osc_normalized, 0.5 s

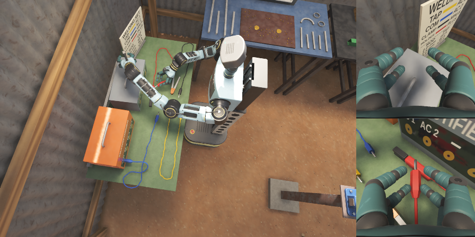R 464 -31 908, 55 55 -63, 71 -71 0, 26, tips 19 -21 131, 19 21 131, -19 15 130, -19 -16 130. L 689 -67 1090, 45 -72 -53, -85 -53 1, 40, tips 19 28 131, 19 -28 131, -19 -28 131, -19 28 131. Base. Camera 306 642 2204, 0 -31 -95, -99 -14 5

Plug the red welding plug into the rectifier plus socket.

[0.051, -0.276, -0.036, -0.009, 0.000, -0.532, 0.53, 0.000, 0.000, 0.000, 0.000, 0.000, 0.000, 0.000, 0.000, 0.000, 0.000, 0.000, 0.000, 0.000, 0.000, 0.000, 0.000, 0.000, 0.000, 0.29, 0.000, 0.000, 0.000, 0.000, 0.000, 0.000, 0.000, 0.000, 0.000, 0.000, 0.000, 0.000, 0.000, 0.000, 0.000]
